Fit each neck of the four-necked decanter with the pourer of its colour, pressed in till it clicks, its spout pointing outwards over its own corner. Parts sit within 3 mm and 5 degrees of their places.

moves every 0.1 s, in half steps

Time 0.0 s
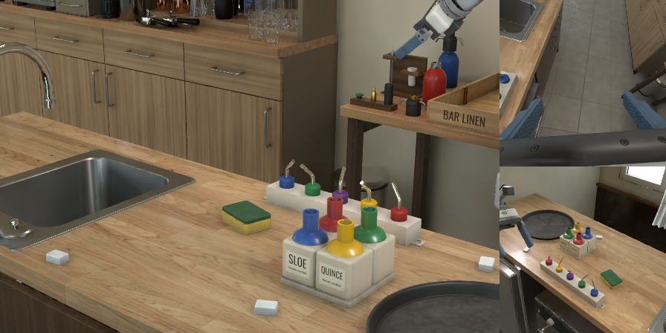C520 R584588699447565554547469583110e689531719

hold
B504500500
B514500500
B525500500
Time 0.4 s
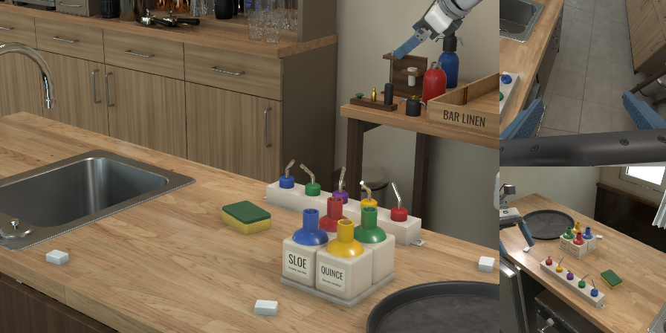C520 R583588696447565554547470583110e688531717

B530500500
B527500500
B517500500
hold
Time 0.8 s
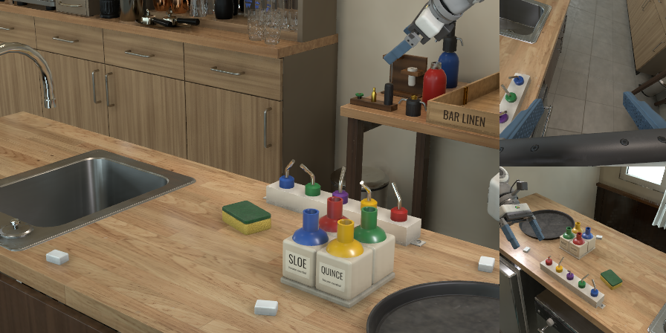C520 R577588688447565555547469583110e683531709

hold
hold
hold
hold
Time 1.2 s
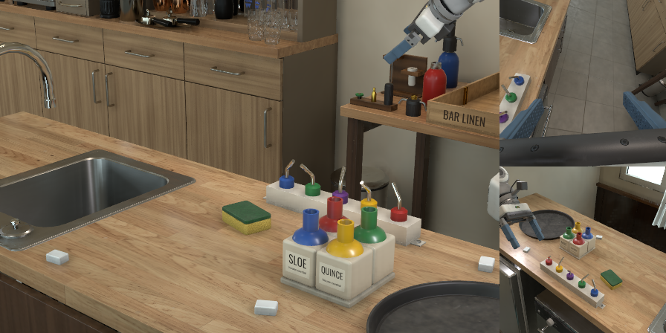C520 R577588688447565554547469583110e682531709

hold
R491514492494502499487
R478530482488506497474
R461550472482510494500
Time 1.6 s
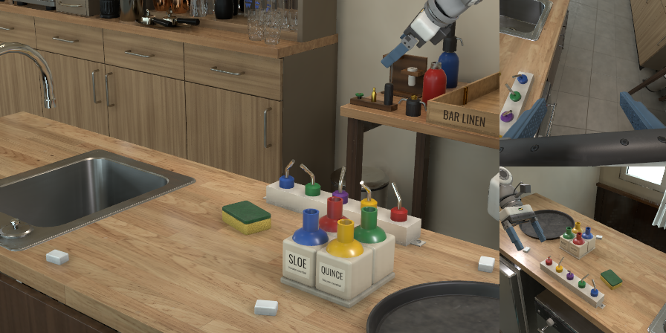C520 R574592686449569552549473583097e680531707

R450562463478514494469
R442574456475516495500
R439578454475516495474
R438580456475516495500
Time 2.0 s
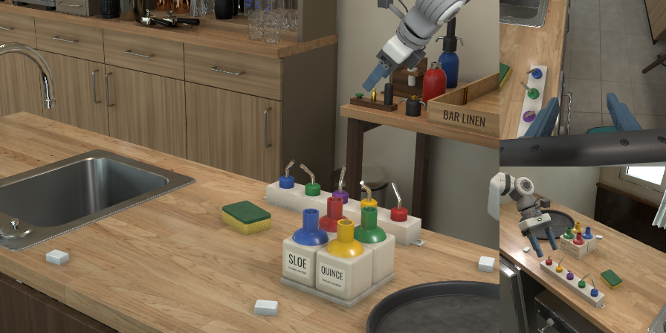C520 R562607677458579545557485581061e665532697

R436580455478516494482
R436580455480516495500
R436580455481516496500
R439580457483516497500
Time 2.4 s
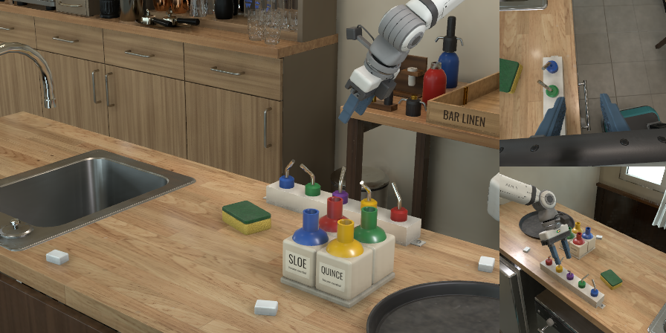C520 R549623668466586538566493575047e647536688

R439578457483516497500
R444572462485514498500
R448564467487514499500
R461550475491510499500
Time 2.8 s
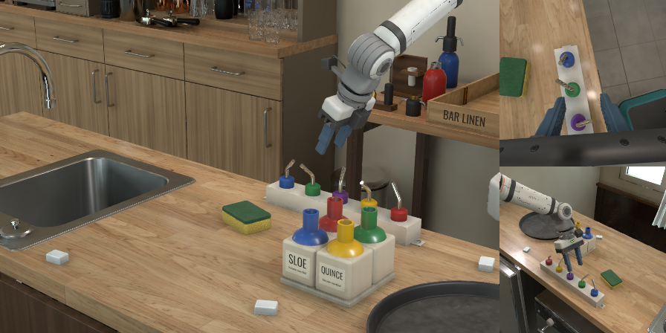C520 R538638661471590533573499568047e631544681

R472536481494506499500
R486518489
R495506497497502501500
hold
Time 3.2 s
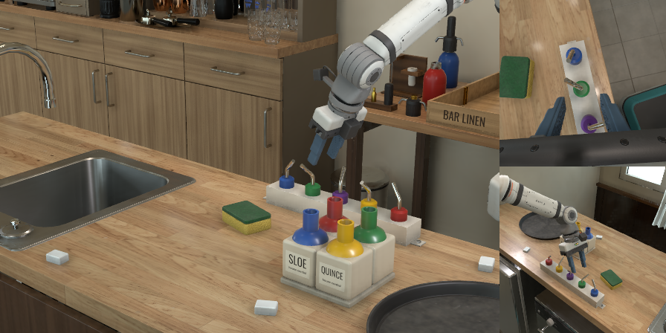C520 R535641659472591531575500566047e626548678

hold
hold
R495520504
R488540509
R482560515
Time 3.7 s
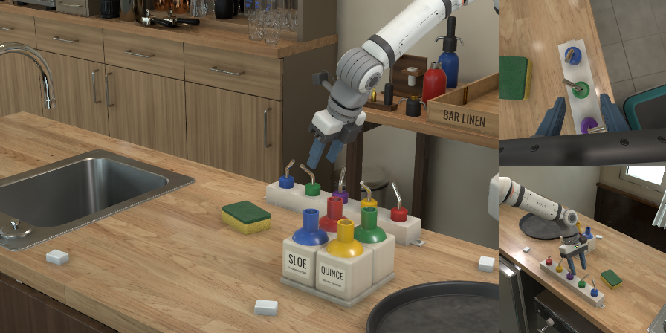C520 R535644660472591531575500566047e624549678

R482562515
R487558513
R489548510
R493536508
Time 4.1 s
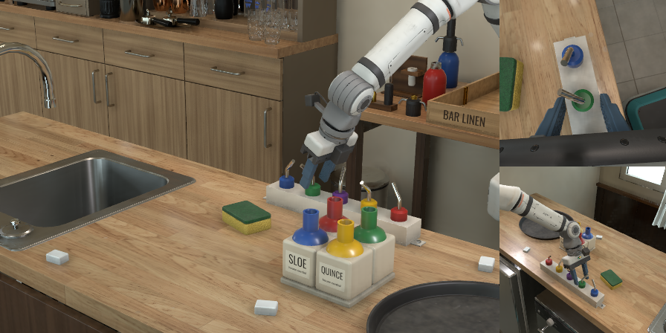C520 R531657662472591531575500566047e618553677

R496526507
R498514503
hold
hold
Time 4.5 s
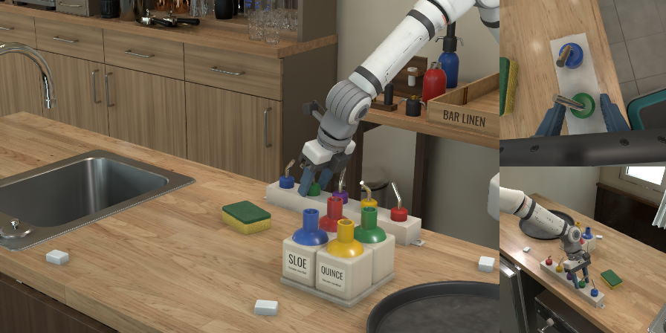C520 R531660663472591531575500566047e617555677

R500498500500500500460
R500498500500500500460
R500498500500500500460
R500500500500500500460
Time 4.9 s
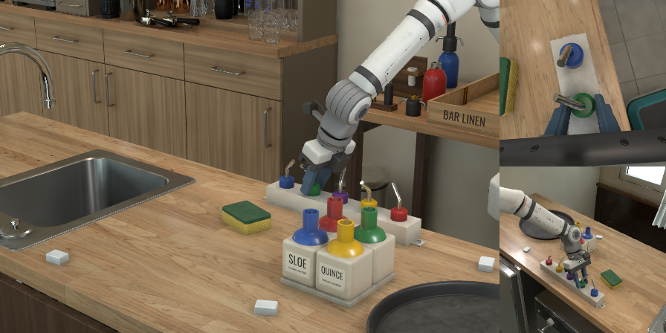C520 R531660663472591531575500566032e617555677

hold
hold
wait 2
R500480500
R500462500
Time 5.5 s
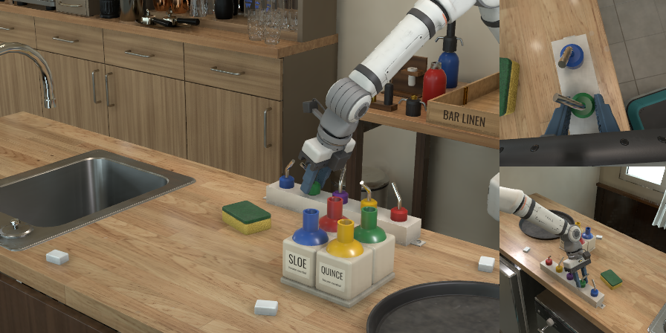C520 R530658663472591531575500566031e617554677

R501450498500504500500
R504454498502512501500
R502460492502524501500
R505464487499532502500
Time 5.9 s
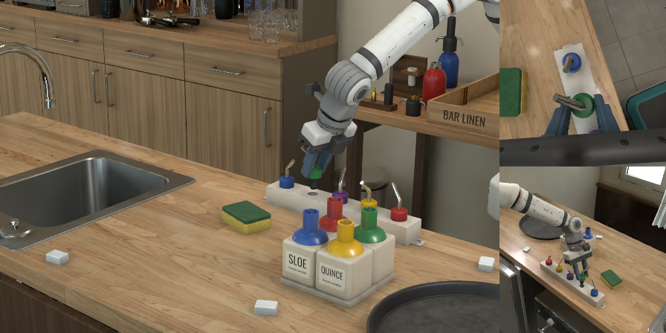C520 R531649662475591535582500558031e620552677

R506470485499538502500
R509474485499540502500
R511478481500542500500
R511478478500542500500
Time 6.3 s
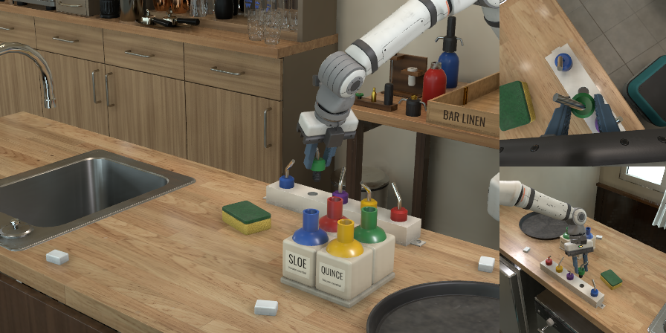C520 R533644659485591539595501533031e618554675

R512480479500540500500
R514482480499540502500
R516484481499540502500
R517484480499542502500
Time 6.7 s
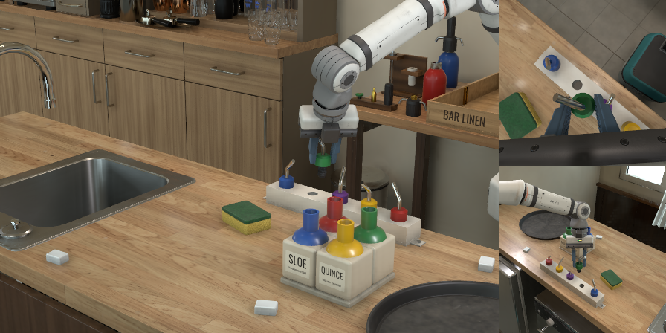C520 R536640654496591541600503505031e616557672

R518488478500542500500
R519488476500540500500
R519488476499540502500
R520488477499540502500
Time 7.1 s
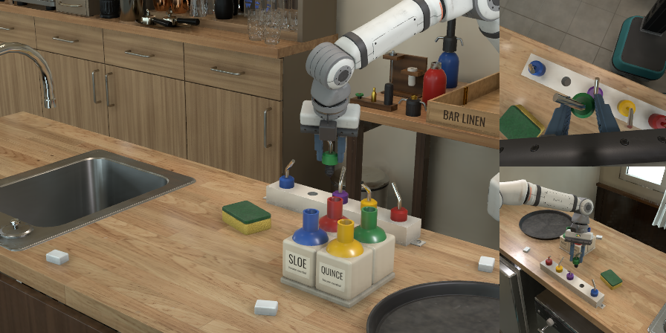C520 R540638650507591540597503476031e614559670

R519490476498540499500
R517492475498540499500
R515490474498542499500
R518490474498542499500
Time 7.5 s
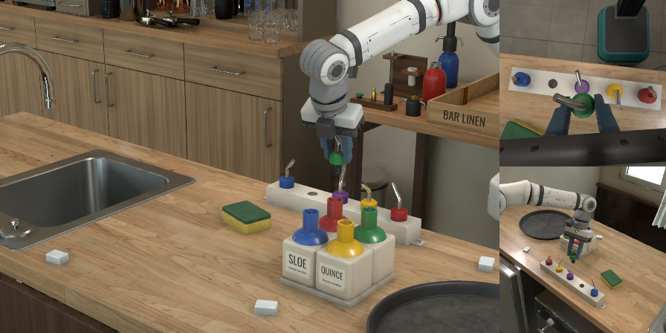C520 R543636644518592535586502449031e612562668

R515490471498540499500
R513492470499540502500
R512492468500540500500
R514494469498542499500
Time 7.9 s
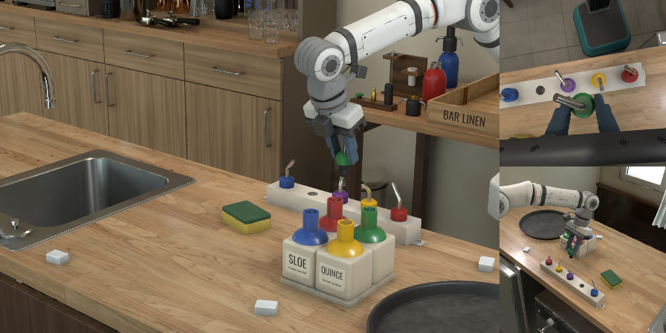C520 R546634638527592528569502427031e610565667

R511494467498542499500
R511492467498540499500
R510492464498540499500
R508494463498540499500
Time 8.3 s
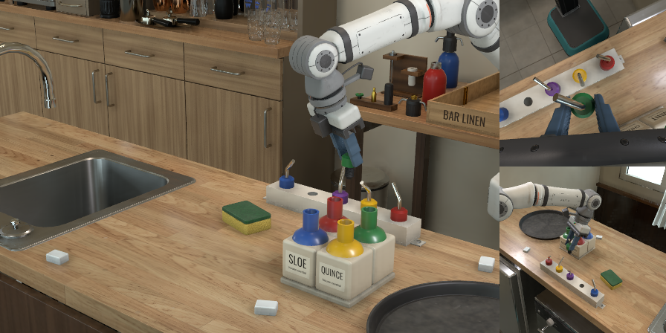C520 R548633631535592518545501411031e608567666

R507494465500542500500
R505494464500540500500
R505494464498540499500
R504494463498540499500
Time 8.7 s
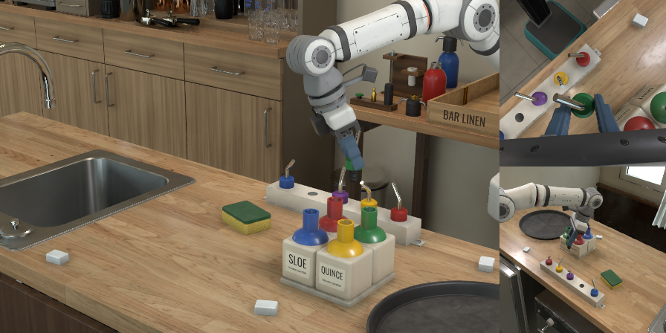C520 R549632624539592507518500402031e607569665

R502492462498542499500
R503492460500542500500
R501492459500540500500
R498492460498540499500
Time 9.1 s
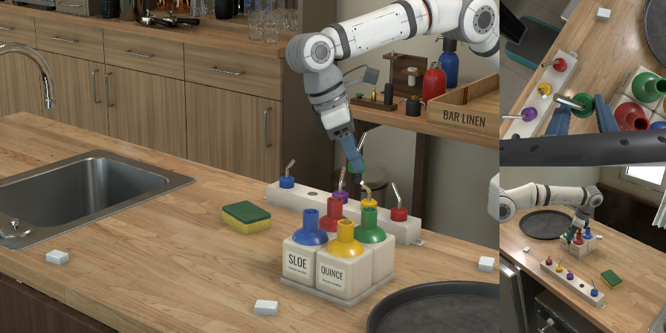C520 R549630615539592495489500401031e607570664

R497492459498540499500
R496490460498542499500
R497490459500542500500
R495490457500540500500
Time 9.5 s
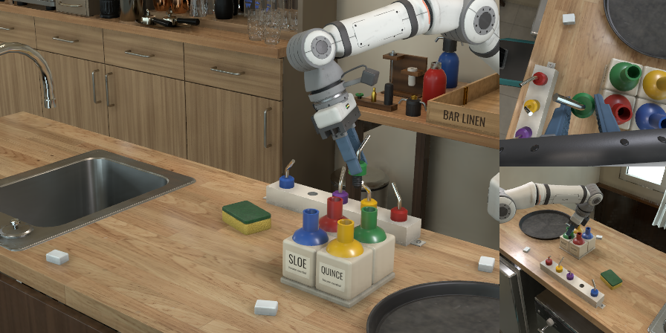C520 R549629607537591484461499408031e607570664

R493490456500540500500
R492490458498540499500
R492488458498542499500
R491488460500540500500
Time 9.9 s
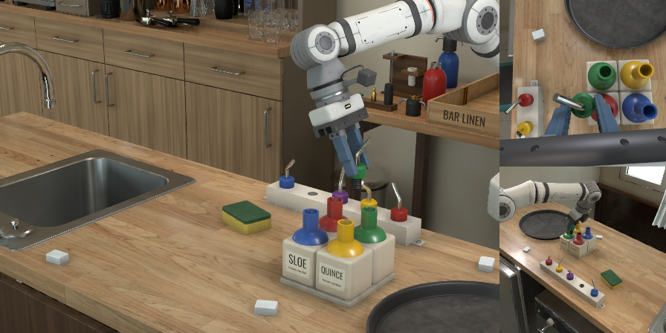C520 R547626599532591473437499423031e608570663

R493490461500538500500
R493490465500534500500
R495492474498528499500
R495494481498520499500
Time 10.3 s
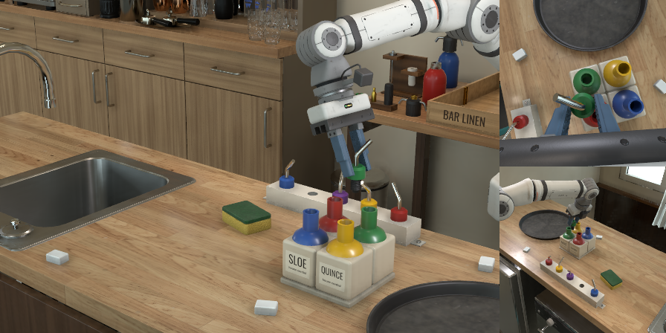C520 R546625592526591466421499439031e609569661

R497498489
hold
hold
hold
R508498491
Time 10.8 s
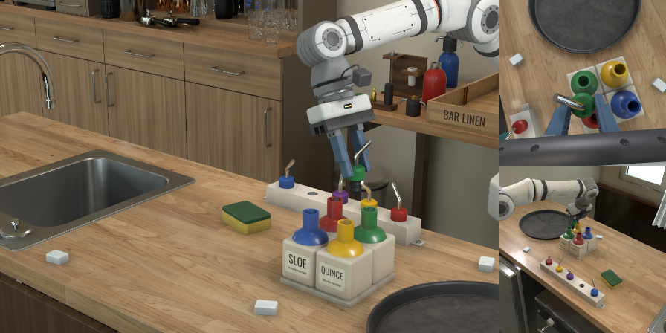C520 R545625591525591465420499441031e609569661

R514500480502500501500
R520502470
R521504468501500503500
R518508474
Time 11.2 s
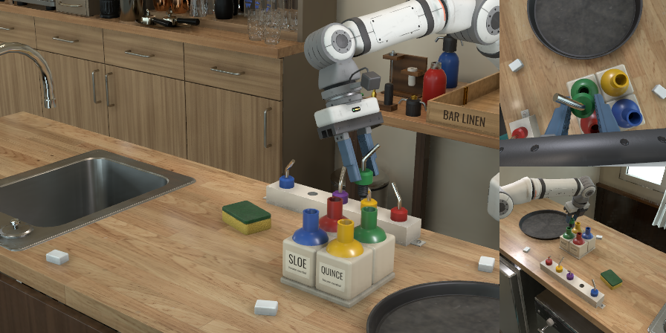C520 R549625586524591466420499441031e611569659

R514512480
R509516489
R503520495
R501522498
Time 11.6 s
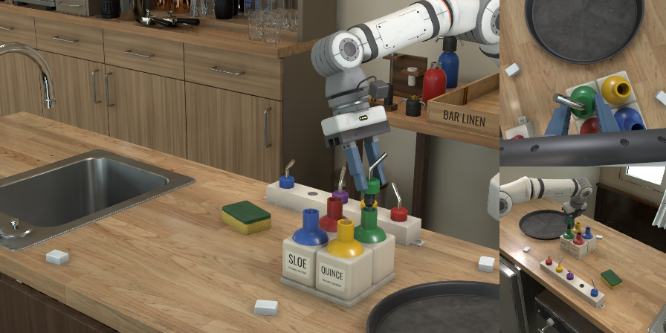C520 R551628583524591466420499440031e612569657

R500528500
R500530500
R500530500
R501526503
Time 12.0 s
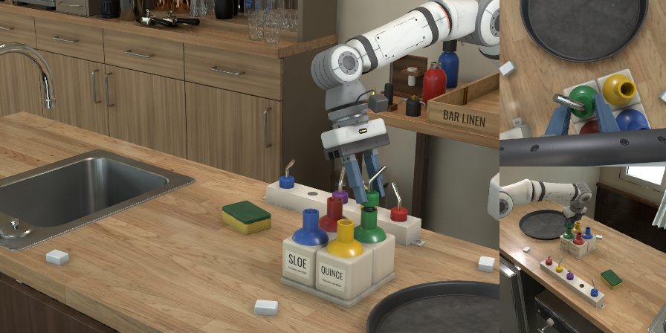C520 R551634583524591466420499440031e611570657

R501522503
R500512500
hold
hold
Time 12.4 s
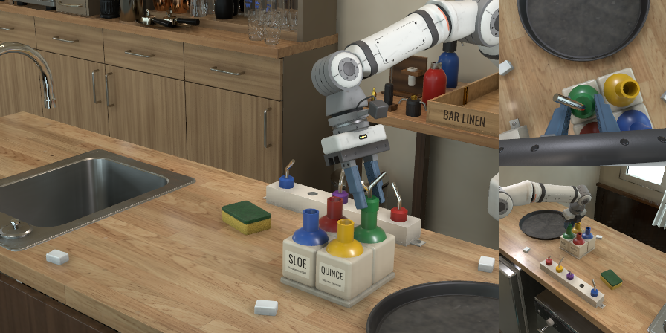C520 R551636583523591466420498441031e611570657

R500516500
R500524500
R500532500
R500538500
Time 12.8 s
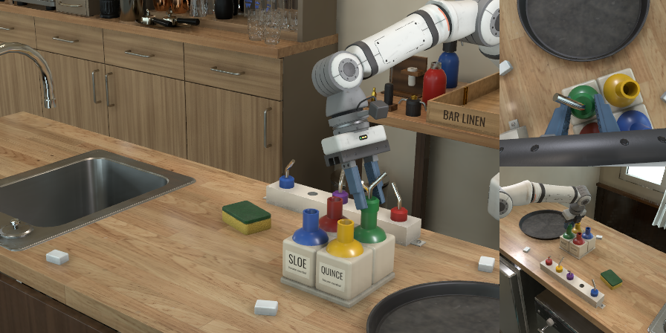C520 R551636583523591465420497441031e611570657

R499538502
hold
R499528502
R499518502
R499506502
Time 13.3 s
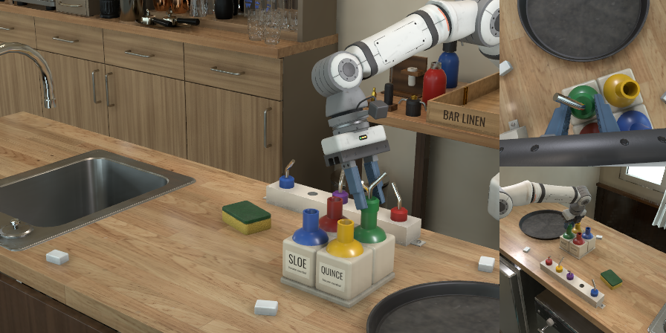C520 R551636583523591465420498440031e611570657

R499496502
hold
R499494502
hold
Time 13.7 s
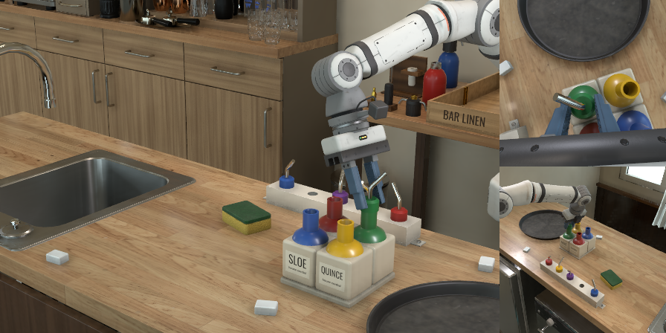C520 R551636583523591465420498440031e611570657

hold
R501496503502500501516
hold
hold
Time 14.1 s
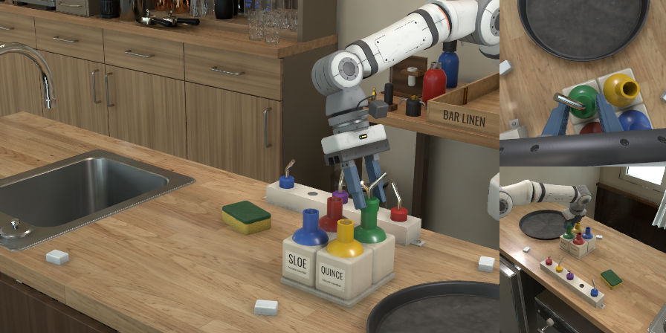C520 R551636583523591465420498440041e612569657

R500500500
hold
hold
hold
hold
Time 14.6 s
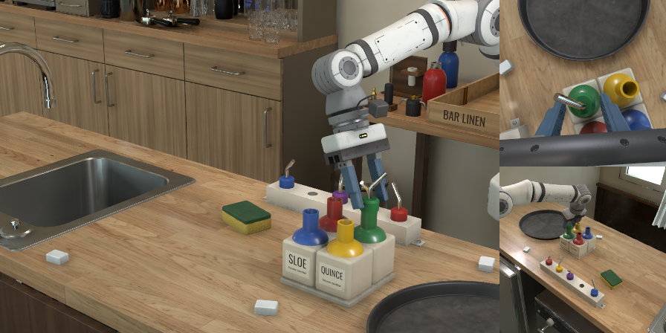C520 R551636583523591466420498440047e611570657

R497482505
R492462509
R489444514
R489440519
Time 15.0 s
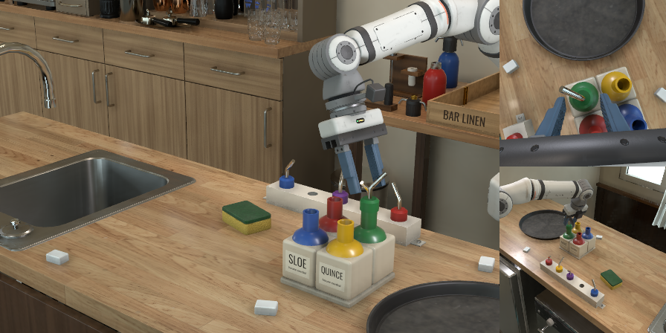C520 R549628585523591466420498440047e611569658

R482440538497506498500
R473446561495512497500
R465466586495518497500
R461488598495520497500
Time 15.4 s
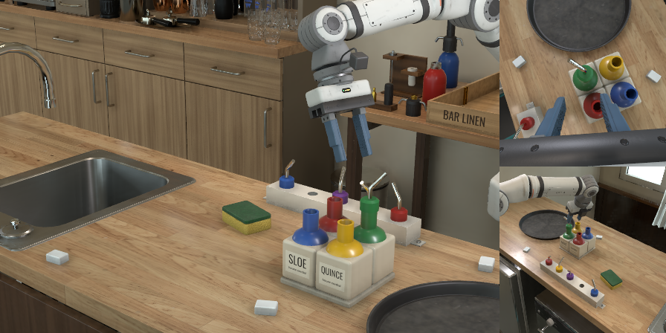C520 R544619598521590461415498448047e611564665

R460506602496520495500
R461514605498518496500
R461522605498518496500
R464526604498518496500
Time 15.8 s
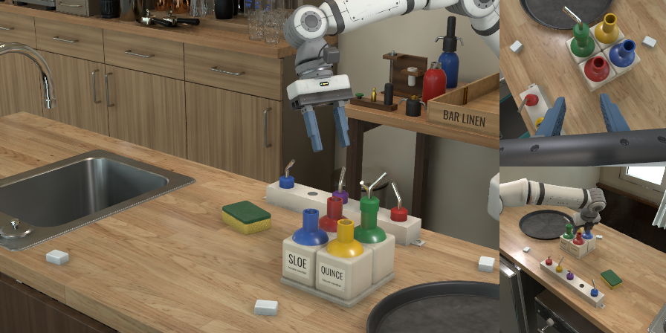C520 R536622619518588456408499460047e611559677

R464528604497520498500
R466530603498520499500
R469530603498518499500
R469532603498518499500
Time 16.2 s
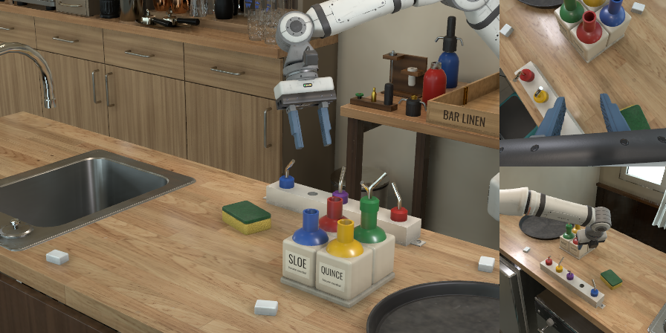C520 R529628640514587452404500472047e610557687

R468534604498518499500
R470534605500520500500
R471534604500520500500
R472534602498518499500
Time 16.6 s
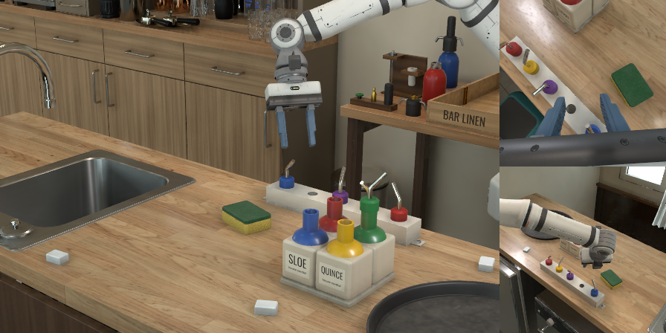C520 R523635661507586450401500486047e608558697

R473532596498516499500
R477528586500516500500
R483522567500514500500
R490516548500510500500
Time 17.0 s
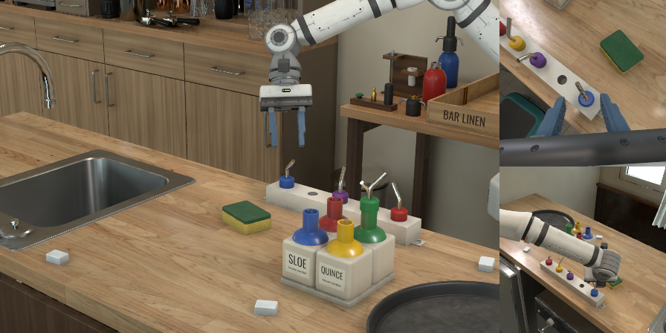C520 R519640676503586449400500495047e605560705

R494510526
hold
hold
hold
hold
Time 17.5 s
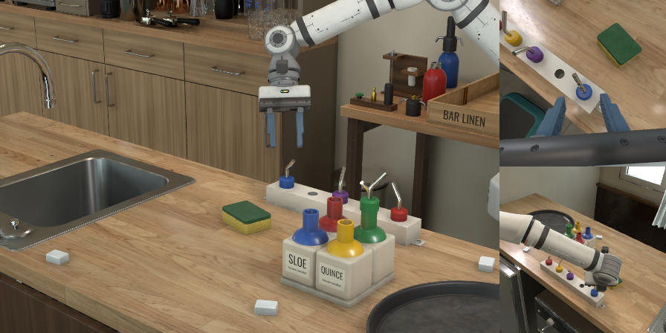C520 R518641680502586449400500497047e605560706

R500518493496500500500
R498540487493500500500
R499560483493500500500
R501564479494500499500
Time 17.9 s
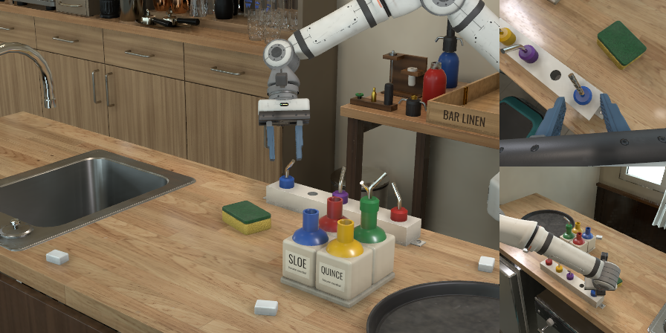C520 R518650677502584445400500497047e602563706

R502558478
R500548481
R501534487
R502524492
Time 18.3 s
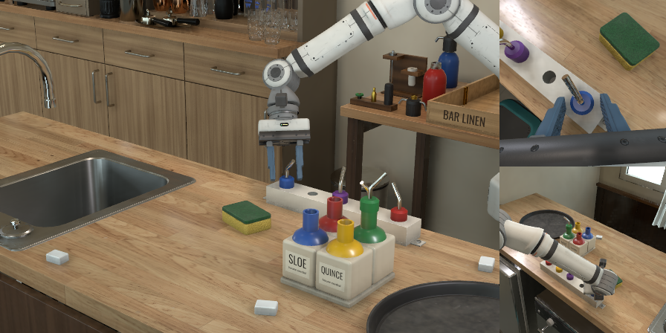C520 R518659674502583444400500497047e599567705

R500512496
R499504497
hold
R500500500499500502460
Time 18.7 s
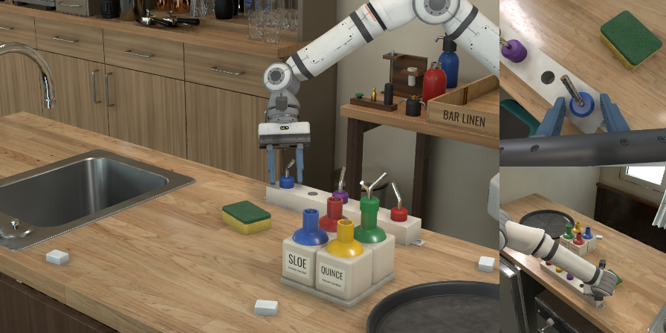C520 R518660673502583444400500497047e598567705

R500500500500500500460
R502498501500500500460
R500498500
R500500500500500500462
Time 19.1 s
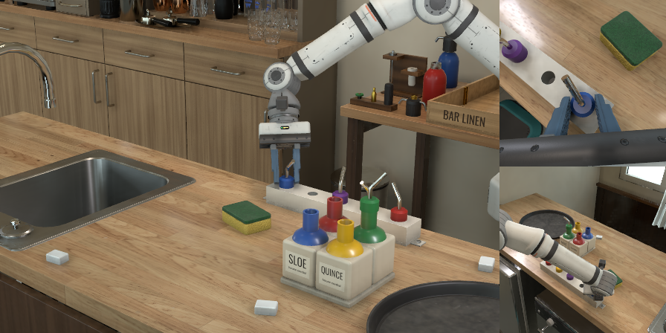C520 R518660673502583444400500497032e598567705

hold
R500500500
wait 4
R500480500
R500462500
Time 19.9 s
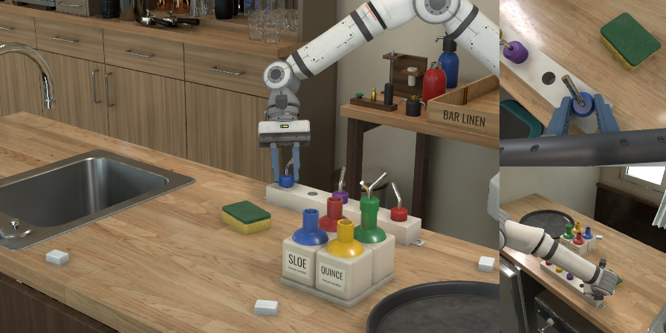C520 R518658673502583444400500497031e599567705

R502446497499506502500
R503448490497512505500
R504446477493522508500
R510450464490530508500
